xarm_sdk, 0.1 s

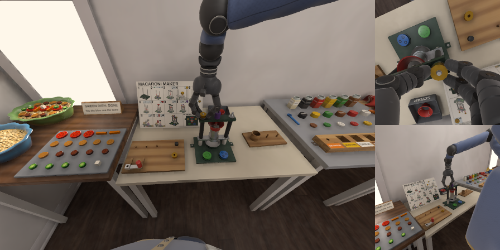R 611 -2 240, 1 0 -100, 23 97 0, 21, tips 0 -22 177, 15 21 178, -15 21 178. Head 8 42. Camera 139 8 587, 74 10 -67, 14 -99 0
arm.set_servo_cartesian([611.2, -1.8, 239.7, 179.8, 0.4, 166.7])
arm.set_gripper_position(120)
arm.move_thumb(0.0, -22.5, 176.7)
arm.move_index(15.2, 21.5, 177.6)
arm.move_middle(-15.2, 21.5, 178.2)
head.move(7.9, 41.8)

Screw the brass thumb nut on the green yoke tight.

arm.set_servo_cartesian([611.0, -1.1, 240.5, 179.3, 0.0, 142.7])
arm.set_gripper_position(36)
arm.move_thumb(0.0, -10.7, 172.7)
arm.move_index(15.2, 14.7, 175.4)
arm.move_middle(-15.2, 12.5, 175.2)
